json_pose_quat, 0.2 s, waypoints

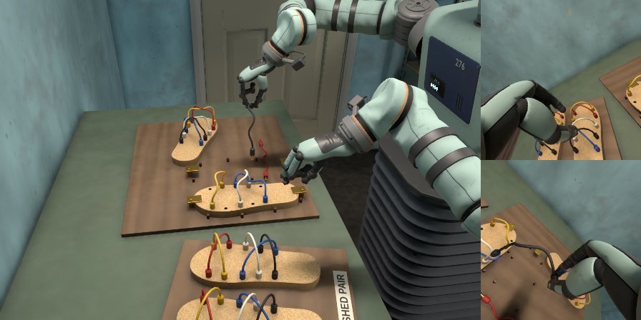R 519 -113 203, -1 -2 -100, 99 -10 -1, 0, tips 13 30 104, 13 49 105, 6 38 53. L 485 204 209, 27 -19 -94, -94 -24 -22, 15, tips 13 -20 104, 13 -59 105, 6 -37 63. Base. Camera 650 758 632, -10 -82 -56, -99 12 0
{"right": {"position": [0.519, -0.113, 0.203], "rotation": [0.003, 0.743, 0.669, -0.011], "gripper": 0.000, "thumb": [0.013, 0.030, 0.104], "index": [0.013, 0.049, 0.105], "middle": [0.006, 0.038, 0.053]}, "left": {"position": [0.485, 0.204, 0.209], "rotation": [0.012, -0.771, 0.615, -0.167], "gripper": 0.015, "thumb": [0.013, -0.020, 0.104], "index": [0.013, -0.059, 0.105], "middle": [0.006, -0.037, 0.063]}, "base": [0.000, 0.000, 0.000]}

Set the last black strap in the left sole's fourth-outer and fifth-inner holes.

{"right": {"position": [0.518, -0.048, 0.215], "rotation": [-0.041, 0.755, 0.653, 0.042], "thumb": [0.015, 0.043, 0.099], "index": [0.016, 0.036, 0.100]}, "left": {"position": [0.508, 0.136, 0.209], "rotation": [0.008, -0.768, 0.617, -0.170]}, "base": [0.000, 0.000, 0.001]}
